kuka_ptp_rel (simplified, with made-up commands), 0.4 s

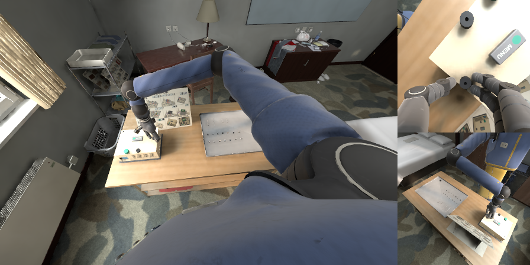R joints 83 19 -100 98 -79 -9 148, 708 15 921, 0 0 -100, 94 35 0, 32, tips 0 -28 177, 15 26 178, -15 26 178. Torso joints 838. Base. Head -26 53. Camera 125 -37 1645, 54 -26 -80, -43 -90 0

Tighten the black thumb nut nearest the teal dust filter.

PTP_REL {A1 2.75, A2 -0.46, A3 -3.51, A4 0.60, A5 2.82, A6 1.90, A7 -36.70}
GRIP(26.0)
SET_thumb({thumb_x 0.0, thumb_y 1.8, thumb_z -0.1})
SET_index({index_x 0.0, index_y -1.6, index_z 0.0})
SET_middle({middle_x 0.0, middle_y -0.7, middle_z -0.2})
